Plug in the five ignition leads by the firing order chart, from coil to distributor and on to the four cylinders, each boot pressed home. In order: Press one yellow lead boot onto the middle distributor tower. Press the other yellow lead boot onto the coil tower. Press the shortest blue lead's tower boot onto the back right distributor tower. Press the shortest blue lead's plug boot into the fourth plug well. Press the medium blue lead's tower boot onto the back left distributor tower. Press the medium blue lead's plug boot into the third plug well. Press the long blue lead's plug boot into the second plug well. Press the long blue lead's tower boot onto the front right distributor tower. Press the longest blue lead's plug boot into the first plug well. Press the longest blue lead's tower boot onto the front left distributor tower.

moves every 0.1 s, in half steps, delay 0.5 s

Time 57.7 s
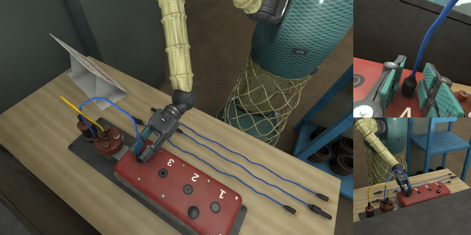C555 R477637316441521422420500560032e501544450

R536504546520456500500
R533508542525450503500
R529514541527448507500
R529520543529446511500
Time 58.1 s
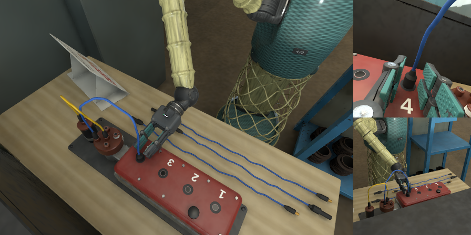C555 R481637322445522419417499556032e499542457

R529524543530448513500
R527526543530450515500
R527528541534452518500
R525528539535456522500
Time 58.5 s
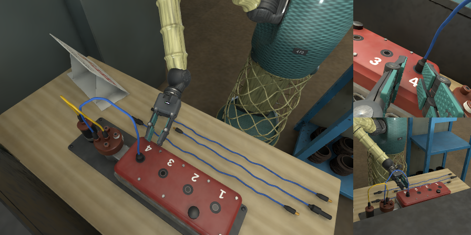C555 R488638331475536410403490523029e494541476

R527528539537458524500
R529528539539460526500e532452466
R529526537541462527500
R526526535545466527500
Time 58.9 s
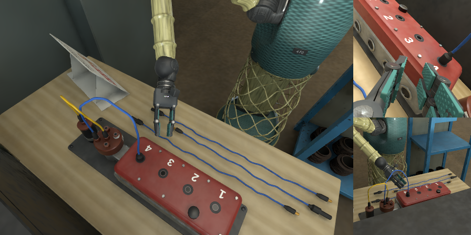C555 R494644341502555416404478483029e492543487

R526526535547470527500
R526526535548472529500
R526526533550476528500e593434384
R524526529551480526500
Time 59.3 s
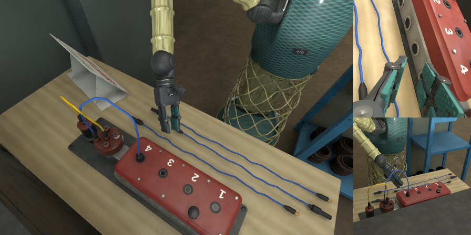C555 R500650349512577437419471449029e499533481

R519524524545486521500
R516522520536490518500
R510524515525492511500
R507522505515496506500
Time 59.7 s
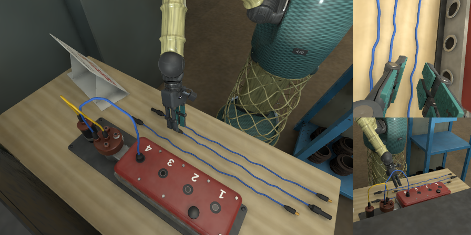C555 R506657358502596473439480423029e516518461

R502516502
hold
hold
hold
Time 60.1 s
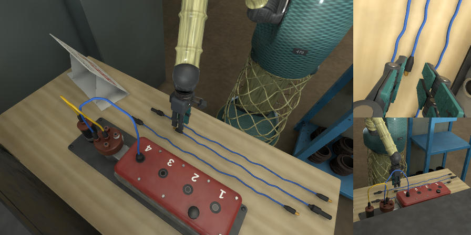C555 R509662362493600496447493416029e530513442

R500500500
hold
hold
hold
